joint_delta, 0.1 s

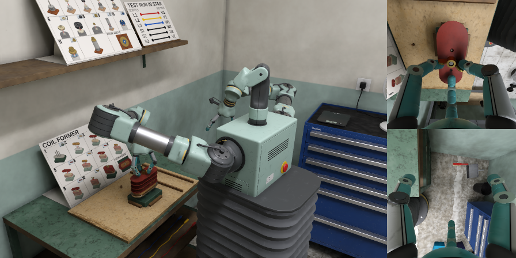R joints 100 72 -86 133 -141 114 -51, 430 -356 206, 39 -14 -91, -28 -96 2, 142, tips 0 -82 147, 71 41 147, -71 41 147. L joints 117 37 -120 115 -99 83 -94, 446 177 157, 0 0 -100, -76 -65 0, 34, tips 0 25 147, 21 -13 147, -22 -12 147. Torso joints 390. Camera -520 998 878, 59 -71 -39, -76 -65 1

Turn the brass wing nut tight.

Rt500500500i500500500m500500500 L507487484480518485073501t500500500i501502500m500500500
